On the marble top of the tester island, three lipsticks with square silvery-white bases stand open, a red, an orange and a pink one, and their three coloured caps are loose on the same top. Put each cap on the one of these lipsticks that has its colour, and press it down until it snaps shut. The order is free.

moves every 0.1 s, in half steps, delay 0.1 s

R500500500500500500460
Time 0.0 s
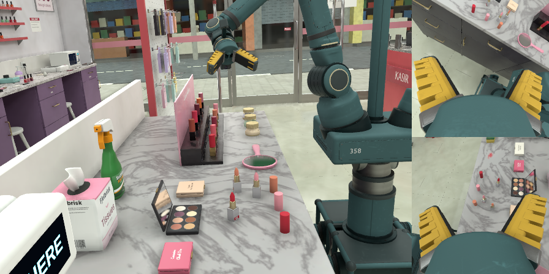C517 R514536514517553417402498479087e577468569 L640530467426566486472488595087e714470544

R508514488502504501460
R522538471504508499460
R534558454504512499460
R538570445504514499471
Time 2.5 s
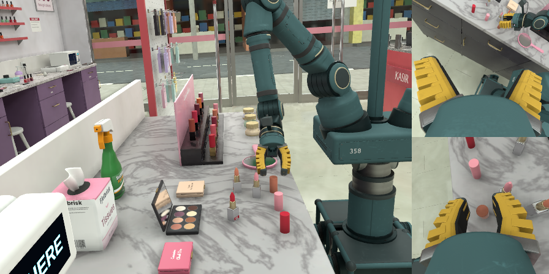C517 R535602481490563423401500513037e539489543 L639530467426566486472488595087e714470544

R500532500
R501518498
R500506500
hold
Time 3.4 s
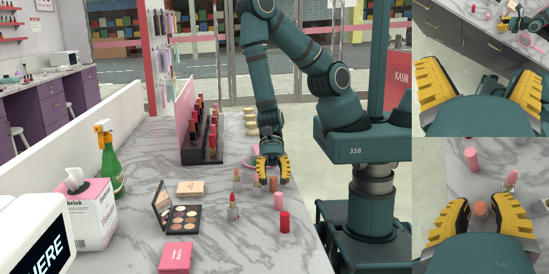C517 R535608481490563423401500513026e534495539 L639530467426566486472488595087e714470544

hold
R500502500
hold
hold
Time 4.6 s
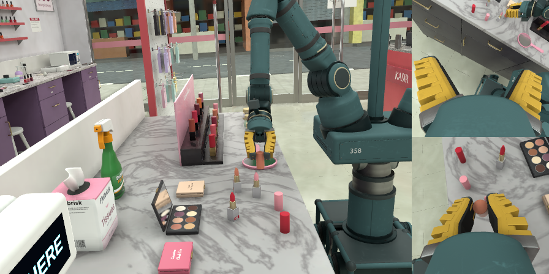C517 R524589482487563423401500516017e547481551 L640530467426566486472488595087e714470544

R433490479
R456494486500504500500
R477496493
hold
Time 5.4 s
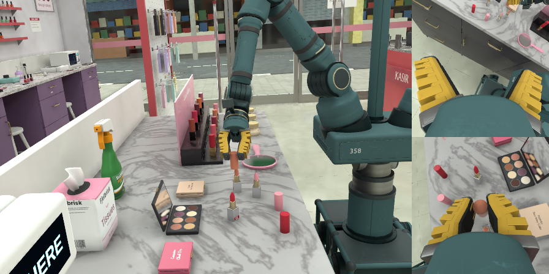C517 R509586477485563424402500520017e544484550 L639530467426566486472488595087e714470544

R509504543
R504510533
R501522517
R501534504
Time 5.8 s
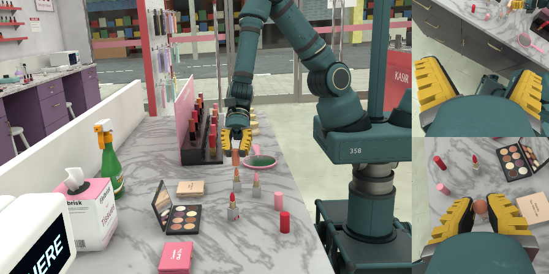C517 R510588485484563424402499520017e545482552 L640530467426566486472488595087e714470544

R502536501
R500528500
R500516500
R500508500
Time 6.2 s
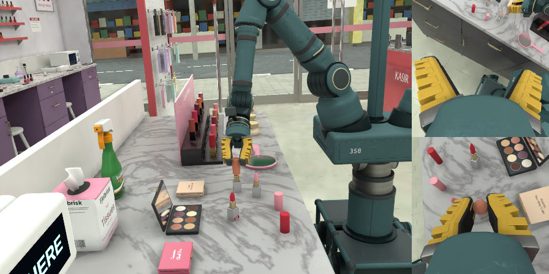C517 R510594486484563424402499520017e541486550 L639530467426566486472488595087e714470544

R500506500
R500506500
hold
hold
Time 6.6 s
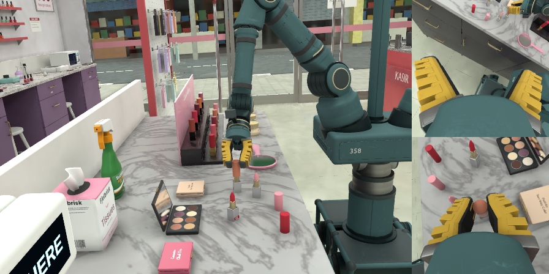C517 R510595486484563424402499520017e540487549 L639530467426566486472488595087e714470544

hold
R500510500e489510503
R500522500
R500524500
R500520500
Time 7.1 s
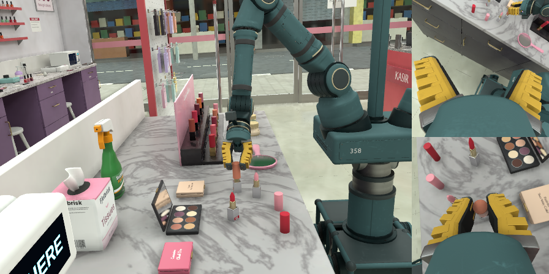C517 R510598486484563424402499520017e537489549 L640530467426566486472488595087e714470544

R500516500
R500520500500500500500
R500518500
hold
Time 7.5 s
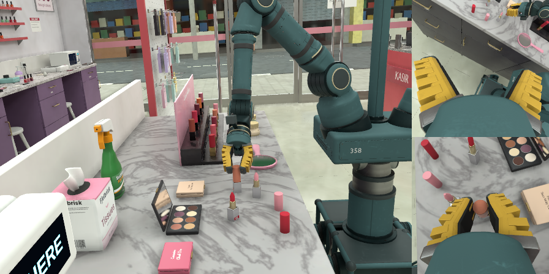C517 R511600485484562423402499520018e536491548 L640530467426566486472489595087e714470544

hold
hold
R500508500
R500502500503500499519
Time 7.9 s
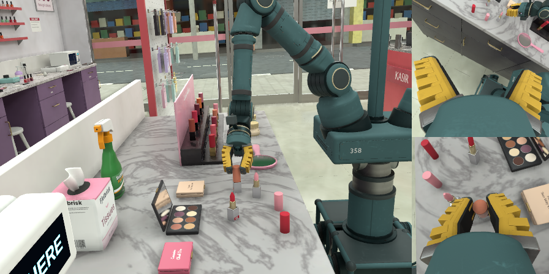C517 R511600485484562423402498520018e535491548 L640530467426566486472488595087e714470544

R501500498
hold
hold
hold
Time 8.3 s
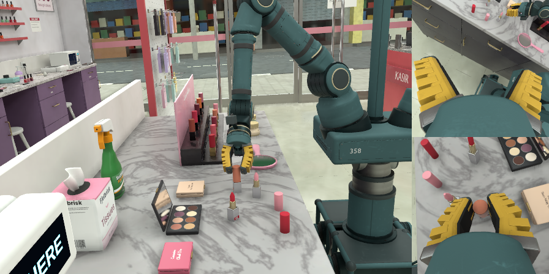C517 R511600485484562424402499520030e536491548 L639530467426566486472488595087e714470544

hold
hold
hold
R500468500
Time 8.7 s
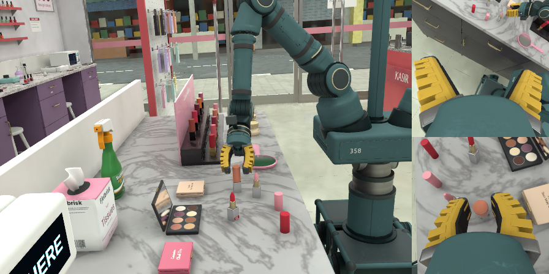C517 R511600485484562424402499520034e536491548 L640530467426566486472488595087e714470544

R503438499500500500503
R517434485503496499500
R534454467504494499500
R551492445507492498500
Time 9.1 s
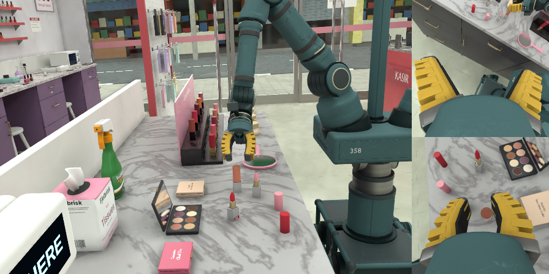C517 R513589483485563424402499518034e543484551 L640530467426566486472488595087e714470544

R565526435509488497503
R571542430511488497500
R568542431509488499497
R558534443507490498500
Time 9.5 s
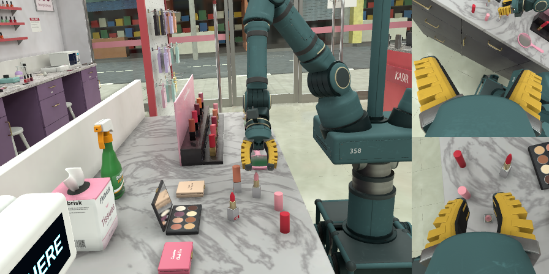C517 R526594469492568428401500510038e543485545 L639530467426566486472488595087e714470544

R542526459506492500500
R524514478
hold
hold
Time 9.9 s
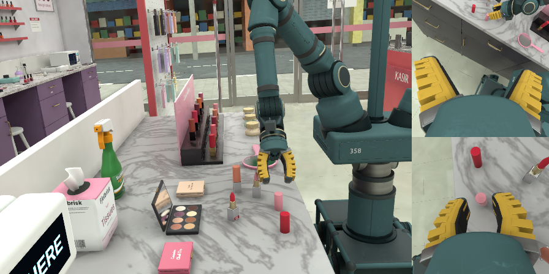C517 R534598462496571430400499506037e542489536 L640530467426566486472488595087e714470544

hold
hold
hold
R498522487
R498542474
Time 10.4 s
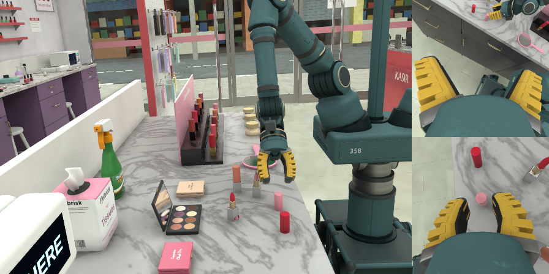C517 R534599462495571430400499506037e542489536 L640530467426566486472488595087e714470544

R499548470
R499538477
R499520489
hold
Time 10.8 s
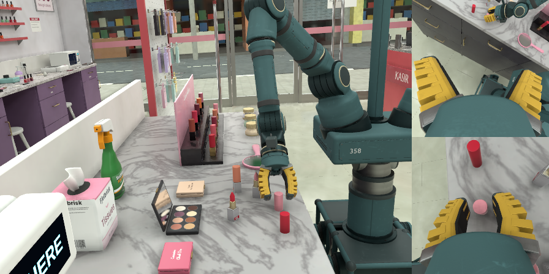C517 R534608456496571430400500506037e539496527 L639530467426566486472488595087e714470544

hold
R500500500501500498463
Re494502506
R500500500500500500500
hold
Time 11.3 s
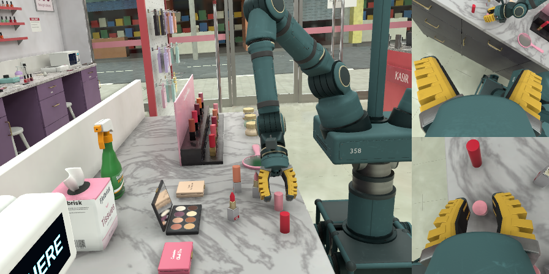C517 R533608456496571430400500506033e538497527 L640530467426566486472488595087e714470544

hold
hold
hold
hold
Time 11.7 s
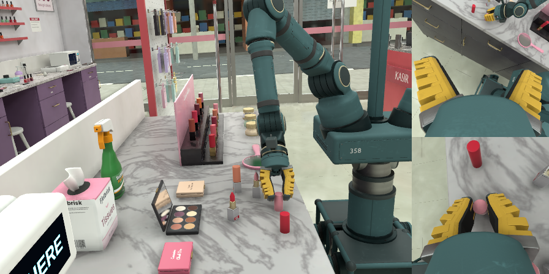C517 R533607456496571430400500506017e538497527 L640530467426566486472488595087e714470544

R499476510500494500500
R496450520500486500500
R491446522500482500500
R487458521498482499500
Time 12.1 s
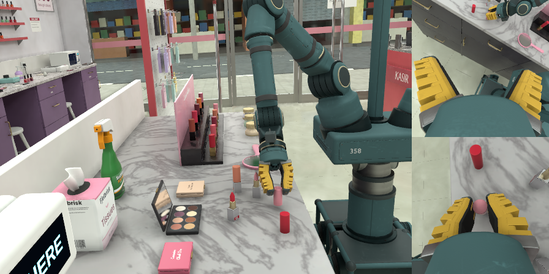C517 R533602458499571430400500501016e539493533 L639530467426566487472488595087e714470544

R484466518499482497500
R482468515500482500500e487498555
R479468519499482502500e499492537
R479468519500480500500e515482517
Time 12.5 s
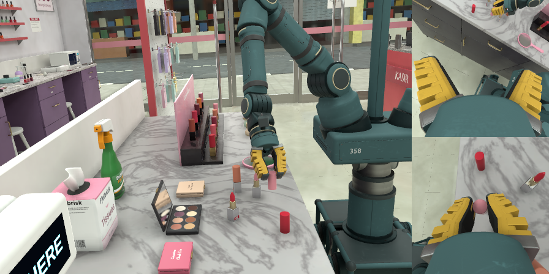C517 R530594462508571430401500488016e536491545 L639530467426566487472488595087e714470544

R484470518501480498500
R484474516502482501500
R487478515500486500500
R493488508500492500500
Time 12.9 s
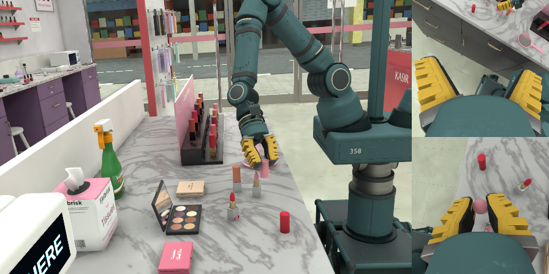C517 R526588466517571432403500475016e540487548 L639530467426566486472488595087e714470544

R497496503
hold
hold
R495500522502498501500
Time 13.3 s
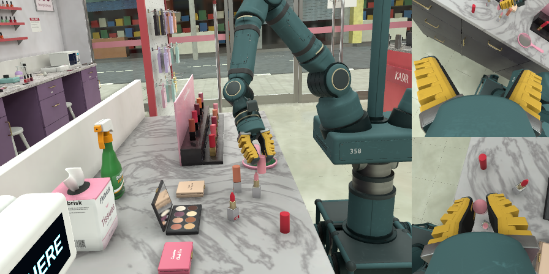C517 R525586467520571432404500472016e541487548 L640530467426566486472488595087e714470544

R489502541
R488504544504500501500
R490510530
R495524515
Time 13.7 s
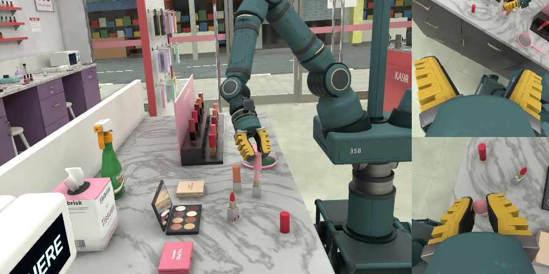C517 R523587474519572434404499471016e542485550 L640530467426566486472488595087e714470544

R498536506
R499534502
R500526500
R501516498
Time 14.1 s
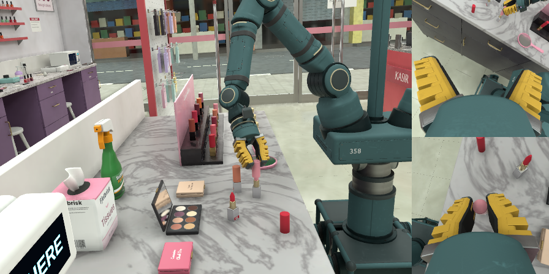C517 R522593476520572434404500471016e539488550 L639530467426566486472488595087e714470544

R500510500
R500506500
R500506500
hold
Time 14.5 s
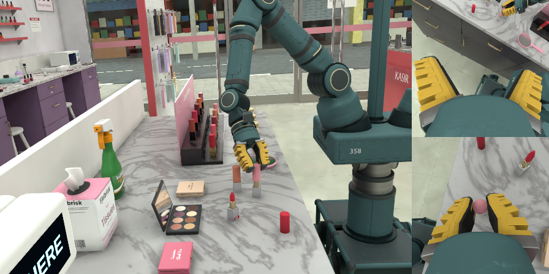C517 R523595476519572434404500471016e537490549 L639530467426566486472488595087e714470544

hold
hold
R500510500
R500520500
R500524500
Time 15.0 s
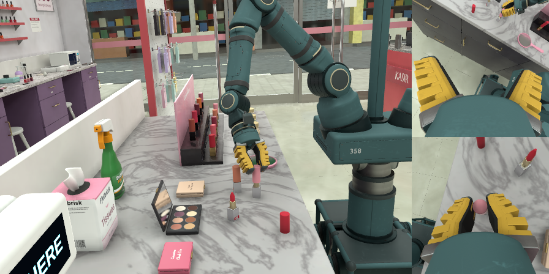C517 R523597476519572434404500471016e536491549 L640530467426566486472488595087e714470544

R499522502
R500518500
R500520500
hold
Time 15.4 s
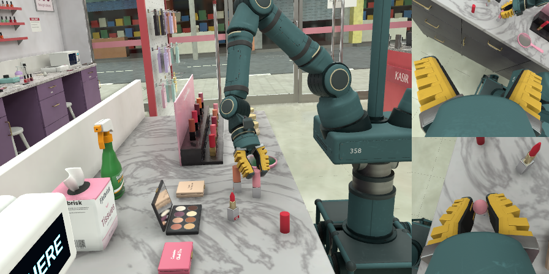C517 R523599476519572433404499471017e533493548 L640530467426566486472489595087e714470544

hold
hold
R500508500
R500502500503500499519
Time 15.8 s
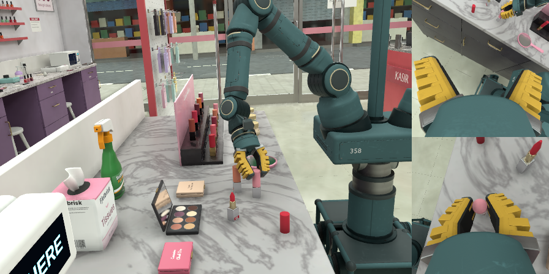C517 R522600476519572433404499471017e533494548 L640530467426566486472488595087e714470544

hold
hold
hold
R501498498
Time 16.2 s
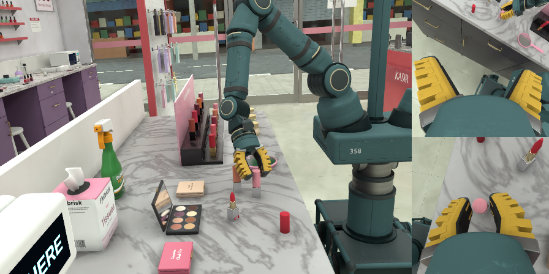C517 R522600476520572434404500471034e533493548 L640530467426566486472488595087e714470544

hold
hold
hold
R500470500
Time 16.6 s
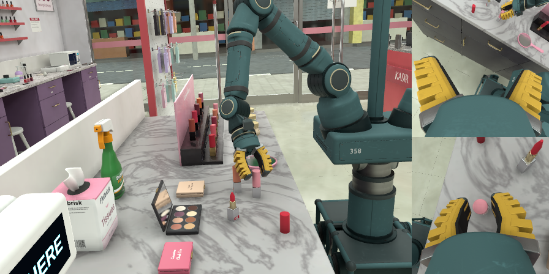C517 R523600476520573434404500471034e533493548 L640530467426566486472488595087e714470544

R501442498500500500503
R505430485497504501500
R512440464494510500500
R518474438490516499500
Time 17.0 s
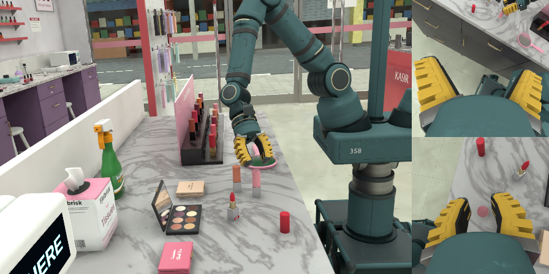C517 R523588474518572433404499473034e540487550 L640530467426566486472488595087e714470544

R524504419488520498500e471526485
R522518423488520498500
R519518433490518497500
R519516439492518498500e495518448
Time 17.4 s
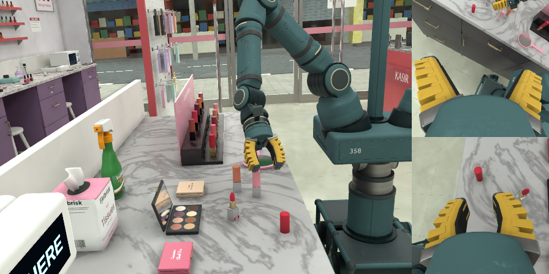C517 R528589458509566425401499487038e537490547 L639530467426566486472488595087e714470544

R521522435490518499497e510516428
R518532430489520501500
R514544437490520499500
R508546456492516499500
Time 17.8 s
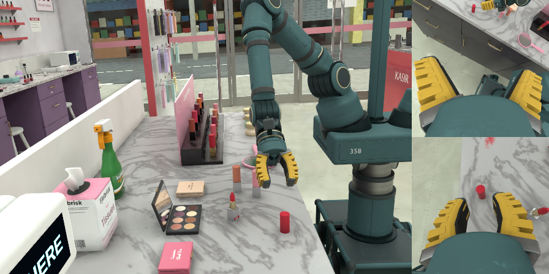C517 R532594444500561420400500500038e537495534 L640530467426566486472488595087e714470544

R502540475496510501500
R501524490
hold
R499500502
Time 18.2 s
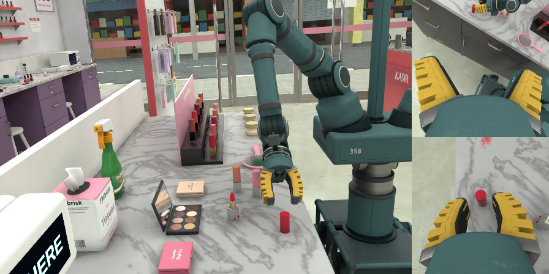C517 R532601439495558419400500506037e537500523 L640530467426566486472488595087e714470544

hold
hold
hold
R500516481
R499530464
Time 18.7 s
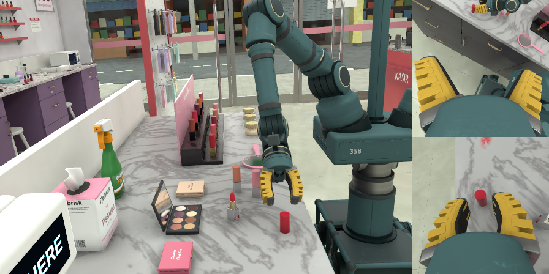C517 R532601439495558419400500506037e537500523 L640530467426566486472488595087e714470544

R498534460
R498528468
R499516483
hold
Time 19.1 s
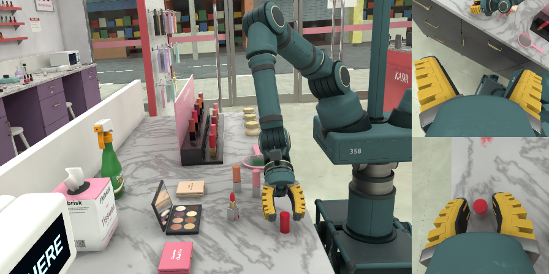C517 R532608432495558419400500506037e536507517 L639530467426566486472488595087e714470544

hold
R500498500498500499463
hold
R499500502500500500500
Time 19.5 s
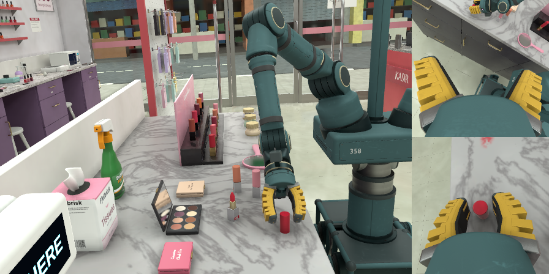C517 R532608431495558418400500506037e536508516 L640530467426566486472488595087e714470544

hold
R500500500
hold
hold
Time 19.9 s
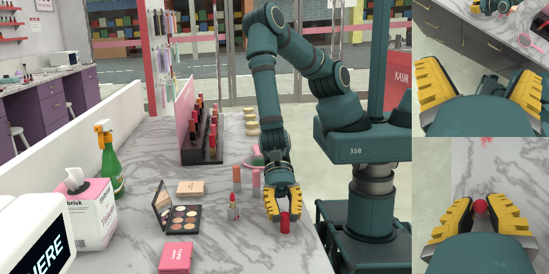C517 R532607432495558419400500506017e536507516 L640530467426566486472488595087e714470544

hold
R498476520500502500500
R490452543
R470442562500504500500
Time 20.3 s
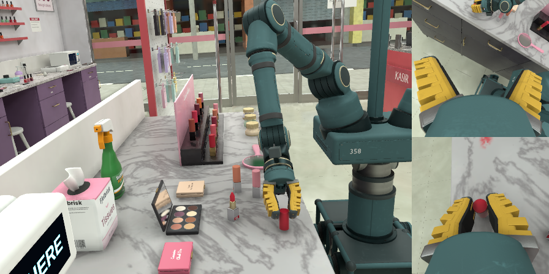C517 R532604434495558419400500507017e537506518 L639530467426566487472488595087e714470544

R448450570500504500500e488460578
R433458571500504500500
R426460573500504500500
R431462572500504500500
